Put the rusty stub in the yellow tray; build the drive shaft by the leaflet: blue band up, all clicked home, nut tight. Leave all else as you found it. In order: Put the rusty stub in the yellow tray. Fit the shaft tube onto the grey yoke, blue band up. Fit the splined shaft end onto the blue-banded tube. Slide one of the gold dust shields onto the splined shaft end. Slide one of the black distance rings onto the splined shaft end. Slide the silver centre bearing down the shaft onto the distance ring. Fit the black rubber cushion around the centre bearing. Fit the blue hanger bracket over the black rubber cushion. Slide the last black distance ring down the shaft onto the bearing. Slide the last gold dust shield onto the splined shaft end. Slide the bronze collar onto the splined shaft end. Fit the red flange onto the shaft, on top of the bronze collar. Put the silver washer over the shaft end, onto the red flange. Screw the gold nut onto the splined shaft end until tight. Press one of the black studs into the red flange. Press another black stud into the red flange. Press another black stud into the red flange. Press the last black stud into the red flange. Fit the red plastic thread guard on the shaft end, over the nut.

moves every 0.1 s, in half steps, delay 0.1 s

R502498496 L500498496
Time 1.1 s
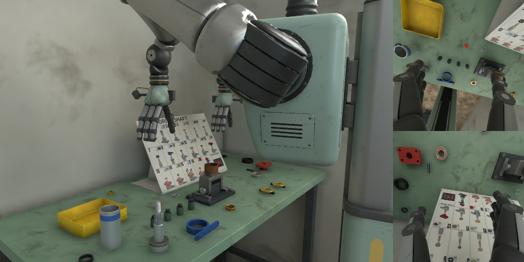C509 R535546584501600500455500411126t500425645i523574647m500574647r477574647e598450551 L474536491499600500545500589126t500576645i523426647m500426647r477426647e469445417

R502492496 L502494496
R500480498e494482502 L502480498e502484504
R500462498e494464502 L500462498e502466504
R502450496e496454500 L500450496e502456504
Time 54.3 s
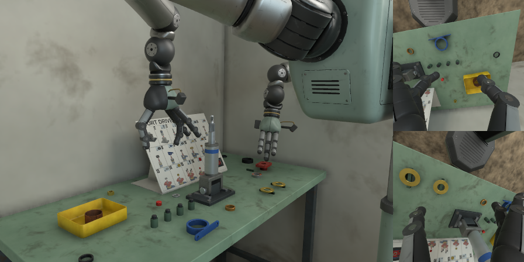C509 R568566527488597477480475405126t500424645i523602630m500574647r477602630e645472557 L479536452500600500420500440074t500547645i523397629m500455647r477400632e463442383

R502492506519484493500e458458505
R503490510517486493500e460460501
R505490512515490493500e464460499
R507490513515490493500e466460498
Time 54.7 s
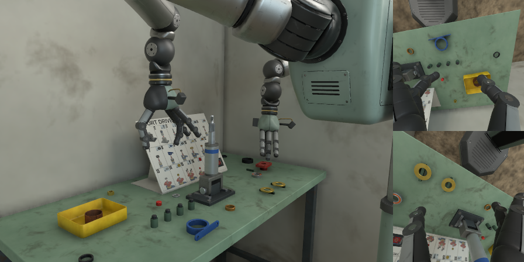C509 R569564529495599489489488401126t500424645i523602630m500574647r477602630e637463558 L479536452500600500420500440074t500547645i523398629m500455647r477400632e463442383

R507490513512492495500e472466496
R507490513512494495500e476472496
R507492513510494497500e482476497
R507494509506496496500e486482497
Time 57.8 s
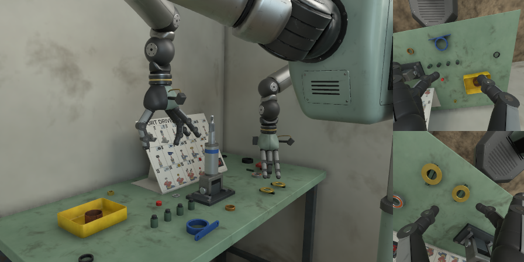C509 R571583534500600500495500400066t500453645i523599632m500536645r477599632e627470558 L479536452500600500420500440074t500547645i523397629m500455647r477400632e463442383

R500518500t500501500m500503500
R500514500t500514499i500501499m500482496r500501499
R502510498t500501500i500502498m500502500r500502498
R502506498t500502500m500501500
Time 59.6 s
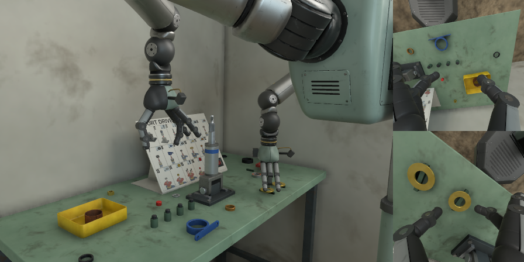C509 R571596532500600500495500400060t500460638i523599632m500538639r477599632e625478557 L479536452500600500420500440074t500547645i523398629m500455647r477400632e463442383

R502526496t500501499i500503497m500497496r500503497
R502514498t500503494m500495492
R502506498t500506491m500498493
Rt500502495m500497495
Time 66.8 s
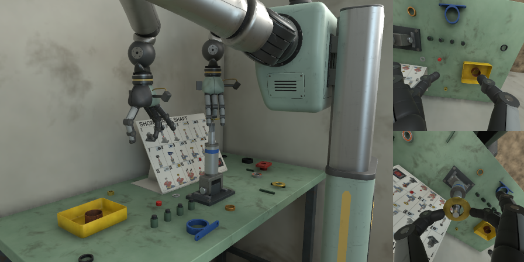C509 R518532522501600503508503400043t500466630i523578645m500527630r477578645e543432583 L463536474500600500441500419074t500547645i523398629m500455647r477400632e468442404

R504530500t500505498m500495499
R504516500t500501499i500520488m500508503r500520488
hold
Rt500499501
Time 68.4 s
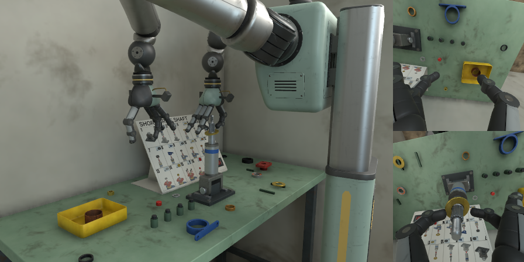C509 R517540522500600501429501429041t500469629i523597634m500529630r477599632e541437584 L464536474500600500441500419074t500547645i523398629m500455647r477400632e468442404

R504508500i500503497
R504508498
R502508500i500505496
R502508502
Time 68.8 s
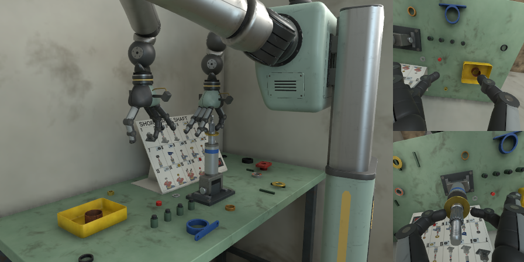C509 R517542522501600501429501429041t500469629i523595636m500529630r477602630e540439585 L464536474500600500441500419074t500547645i523398629m500455647r477400632e468442404

hold
Ri500504497
Ri500504496
Ri500503497
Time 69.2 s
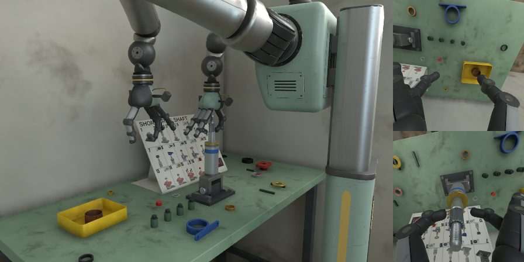C509 R517543523501600501429501429041t500469629i523599632m500529630r477602630e540440585 L463536474500600500441500419074t500547645i523398629m500455647r477400632e468442404

hold
R504492500
R504482500
R502458500
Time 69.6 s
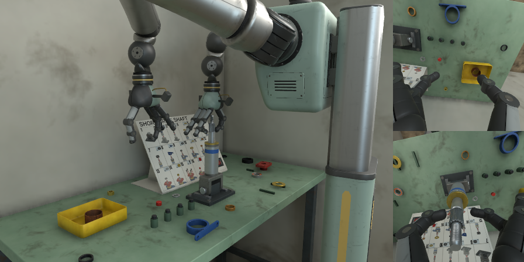C509 R517543523501600501429501429041t500469629i523602629m500529630r477602630e540439585 L463536474500600500441500419074t500547645i523398629m500455647r477400632e468442404

R502430500
R504416500m500501500e534448504
R506414500e538446505
R507430517500498500500e541458513
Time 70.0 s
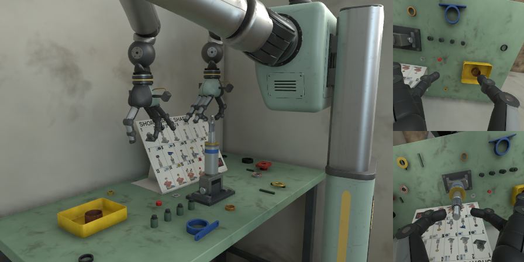C509 R517528523500600500429500429042t500469629i523602629m500529630r477602630e547428586 L464536474500600500441500419074t500547645i523398629m500455647r477400632e468442404

R509452541e552460524
R513474571500498500500e565468539
R517486596500498500500e574488558
R520496606500496500500e573508566
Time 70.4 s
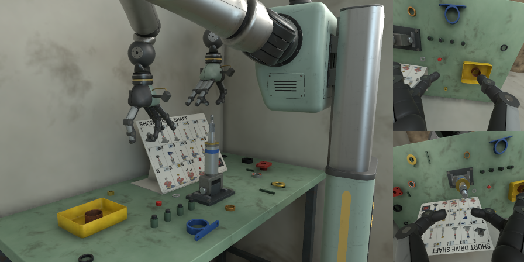C509 R518519531500600501430500428042t500469629i523602629m500529630r477602630e557422591 L463536474500600500441500419074t500547645i523398629m500455647r477400632e468442404

R522502608e572516561
R522504608500498500500e574518556
R520504610502496500500e577504542
R520504608502496500500e574498527
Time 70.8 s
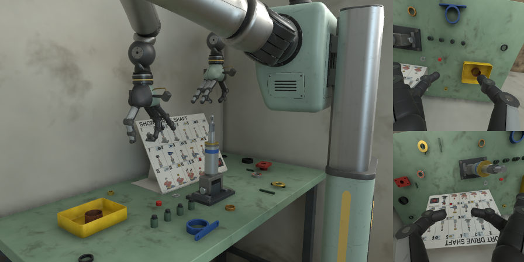C509 R523519554500600499432500427042t500469629i523602629m500529630r477602630e574425604 L464536474500600500441500419074t500547645i523398629m500455647r477400632e468442404

R520502606e570508527
R520502606502498500500e562520529
R520502610502496500500e556522526
R520504608e551522522
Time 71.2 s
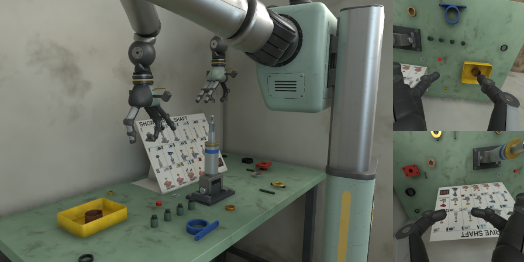C509 R527520578500600500434499425042t500469629i523602629m500529630r477602630e590427611 L464536474500600500441500419074t500547645i523398629m500455647r477400632e468443404

R520504606502498500500e545522517
R520504608502496500500e539522515
R522504608e533520512
R520504606502498500500e523516508
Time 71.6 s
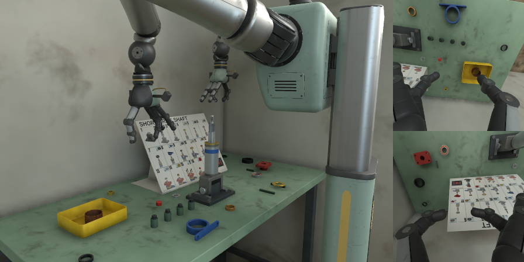C509 R531521602500600499436499423042t500469629i523602629m500529630r477602630e602432615 L464536474500600500441500419074t500547645i523398629m500455647r477400632e468442404

R520502606502496500500e516516507
R518502604e508510505
R518504606502498500500e500506504
R518502606502496500500
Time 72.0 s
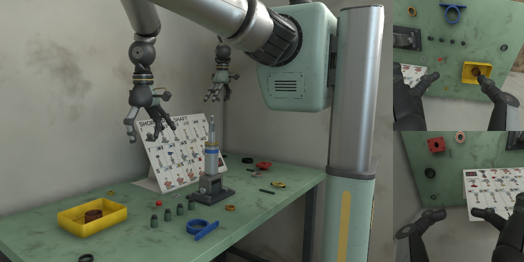C509 R535522625500600499437499422042t500469629i523602629m500529630r477602630e607436617 L464536474500600500441500419074t500547645i523397629m500455647r477400632e468442404

R520502604502496500500
R520506606
R518510604502496500500
R517524597
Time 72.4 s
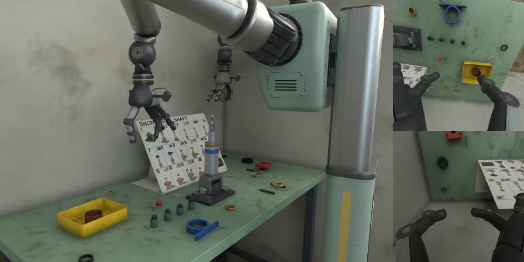C509 R539523649500600499439499421042t500469629i523602629m500529630r477602630e605438618 L464536474500600500441500419074t500547645i523398629m500455647r477400632e468442404

R516542587502498500500
R511564571502496500500
R508586549e469560514
R506600527502498500500e479580518
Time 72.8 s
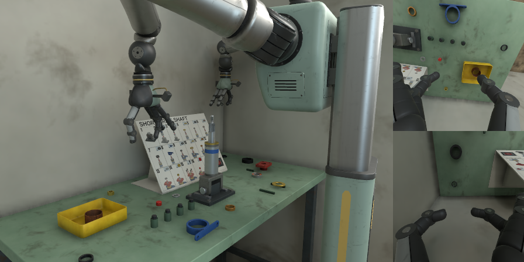C509 R543533669500600499442499419042t500469629i523602629m500529630r477602630e596444620 L464536474500600500441500419074t500547645i523398629m500455647r477400632e468442404

R505606510502498500500e489578515
R502606502502496500500e493572512
R500608498502496502500e487570507
R502608496e486572503
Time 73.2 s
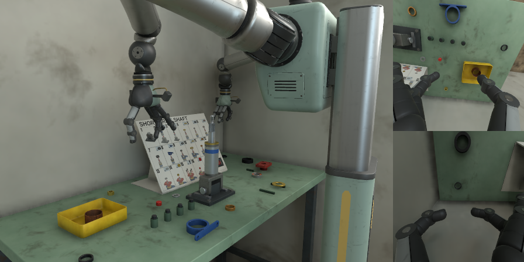C509 R543556673500600499444500417042t500469629i523602629m500529630r477602630e593460623 L464536474500600500441500419074t500547645i523398629m500455647r477400632e468442404

R502608496502498500500e476566500
R502598498502496500500
R500588496
R500564498500498502500
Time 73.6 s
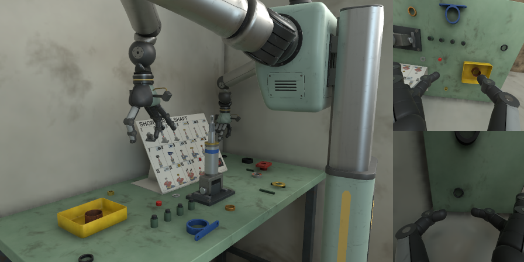C509 R543579673501600500446500416042t500469629i523602629m500529630r477602630e589474623 L464536474500600500441500419074t500547645i523398629m500455647r477400632e468442404

R500538498
R500516498
R500502496
hold
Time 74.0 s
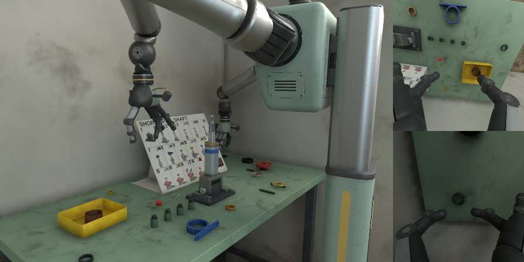C509 R543589673500600499446499416042t500469629i523602629m500529630r477602630e586480622 L464536474500600500441500420074t500547645i523398629m500455647r477400632e468442404

hold
hold
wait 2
R500496496
hold
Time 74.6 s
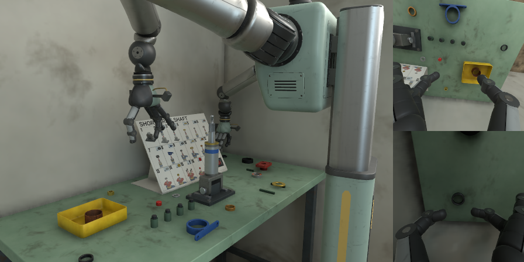C509 R543589673500600499446499416042t500469629i523602629m500529630r477602630e586480622 L464536474500600500441500419074t500547645i523398629m500455647r477400632e468442404

R500496496
hold
hold
R502512498
R502528498
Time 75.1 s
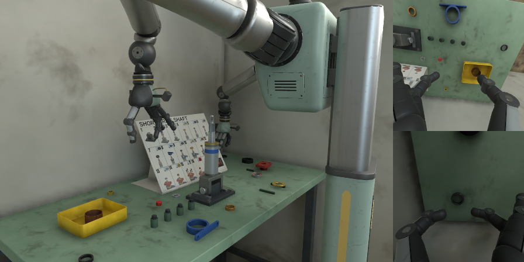C509 R543589672500600500446499416042t500469629i523602629m500529630r477602630e586480622 L464536474500600500441500419074t500547645i523397629m500455647r477400632e468442404

R502544496
R502548496
R502540496
R502526498502500500500
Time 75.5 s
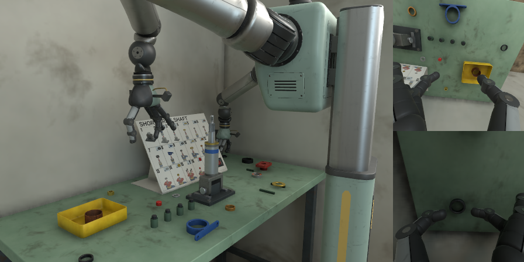C509 R543600672500600499446499416042t500469629i523602629m500529630r477602630e581488619 L464536474500600500441500419074t500547645i523398629m500455647r477400632e468442404

R502512498
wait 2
Rt500503499m500498500
Rt500506499m500495500
Rt500506500
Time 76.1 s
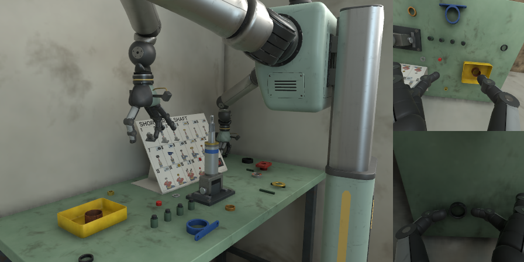C509 R543602672500600500446500416042t500470629i523602629m500529630r477602630e581490619 L464536474500600500441500419074t500547645i523398629m500455647r477400632e468442404

Rm500495500
Rm500495500
Rt500502500m500495500
Rm500495500
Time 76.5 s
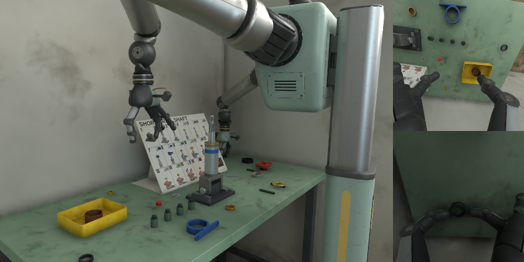C509 R543602672500600500446500416031t500475629i523602629m500524630r477602630e581489619 L464536474500600500441500419074t500547645i523398629m500455647r477400632e468442404

Rt500498499m500499500
R502498496t500500499i500499501m500497499
Rt500502499i500495504m500496498r500498502
Rt500502499i500494505m500496498r500496503
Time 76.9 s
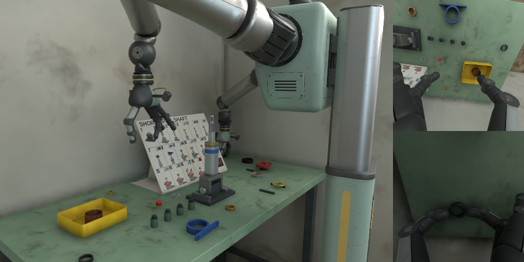C509 R543602672500600500446500416028t500475629i523602629m500521630r477602630e581489619 L464536474500600500441500419074t500547645i523398629m500455647r477400632e468442404

Rt500504499i500494505m500495498r500495504
Ri500494505r500496503
Ri500494505m500494498r500494504
Rt500505498i500493505m500493498r500494505
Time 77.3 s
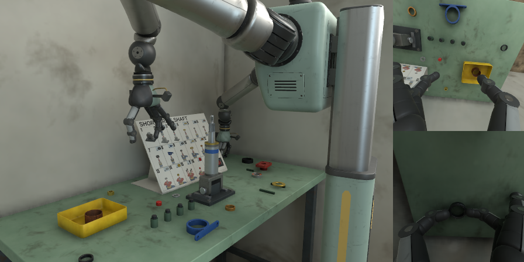C509 R543602672500600500446500416027t500475629i523595635m500520630r477597634e581489619 L464536474500600500441500419074t500547645i523398629m500455647r477400632e468442404

R502496498m500492497r500493505
R502486498t500506498m500491497r500493504
R502470498i500494504r500495503
R500440498i500494504r500495503
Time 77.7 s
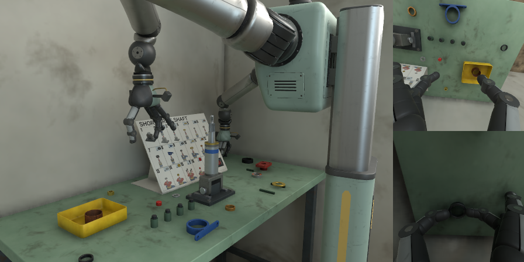C509 R543599672500600500446500416027t500475629i523589639m500520631r477588640e583487620 L464536474500600500441500419074t500547645i523398629m500455647r477400632e468442404

R500412496500502500500t500506497i500494503r500493504
R501396492
R501388490500502500500
R501390488500504500500i500496502m500491496r500497501e526434506
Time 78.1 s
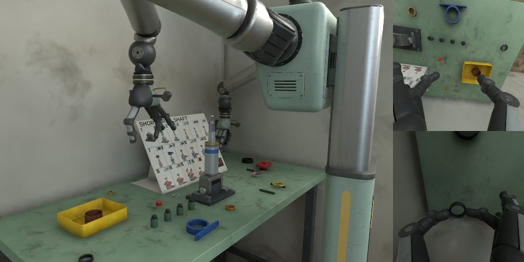C509 R543581672499600500445500416027t500475629i523583643m500520631r477582644e589477623 L464536474500600500441500419074t500547645i523398629m500455647r477400632e468442404

R497390486i500495502r500498501e518438501 Le498500504
R495390480498502498500
R500390474498504498500r500498501
R496392468
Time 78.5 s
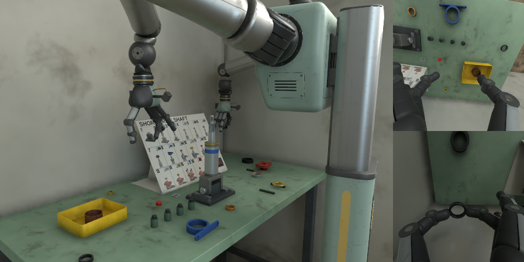C509 R542554668500600500443500418027t500475629i523578645m500520631r477579645e598461624 L464536474500600500441500419074t500547645i523397629m500455647r477400632e468442404

R495400460
R491414453500502500500e511454493
R490428445e509450491
R491450435498502498500e507460490
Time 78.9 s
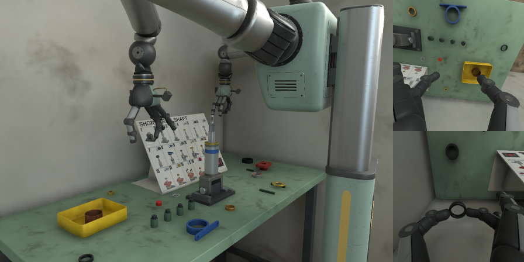C509 R541536658499600501442500419027t500475629i523578645m500520631r477578645e604451622 L464536474500600500441500419074t500547645i523397629m500455647r477400632e468443404

R489464425498502498500e509470493
R486476411500504500500e509472493
R483484399e509476493
R482486392498502500500e498482494
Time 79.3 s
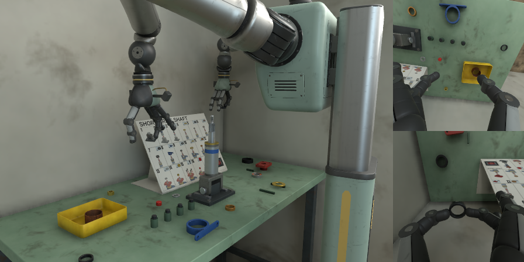C509 R538531643500600501440501420027t500475629i523578645m500520631r477578645e607446621 L464536474500600500441500419074t500547645i523397629m500455647r477400632e468442404

R480484388498502500500e489474491
R480484388498502500500e483472491
R482484390498502500500e477478492
R482486390498504500500e471482492
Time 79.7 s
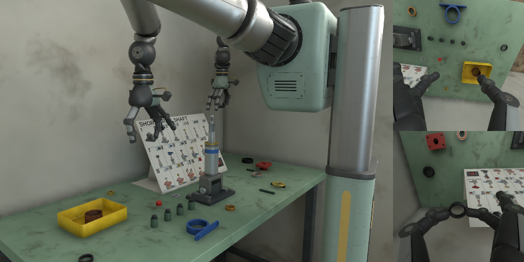C509 R534528619500600501439501421027t500475629i523578645m500520631r477578645e606441619 L464536474500600500441500419074t500547645i523397629m500455647r477400632e468442404

R482486392e463478489
R480484390e457462481
R480484390498502500500e452458476
R482486390498504500500e448468476
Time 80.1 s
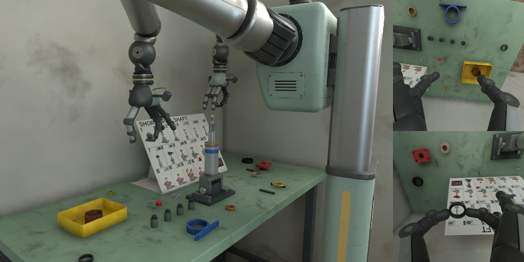C509 R529524592500600501437501422027t500475629i523578645m500520631r477578645e596432615 L464536474500600500441500419074t500547645i523397629m500455647r477400632e468443404

R484486393e444474476
R483488401498502500500e444478476
R486488413e446482476
R491492437498502502500e461488481
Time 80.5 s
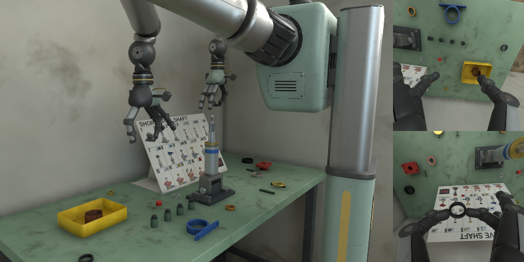C509 R525522573500600501436501423027t500475629i523578645m500520631r477578645e587428611 L464536474500600500441500419074t500547645i523397629m500455647r477400632e468443404

R497494462
R499496484
R502498496
hold
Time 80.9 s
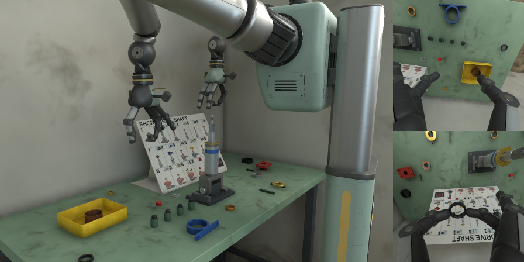C509 R524521566500600500435500424027t500475629i523578645m500520631r477578645e581426608 L464536474500600500441500419074t500547645i523397629m500455647r477400632e468442404

hold
hold
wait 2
R502500502
hold
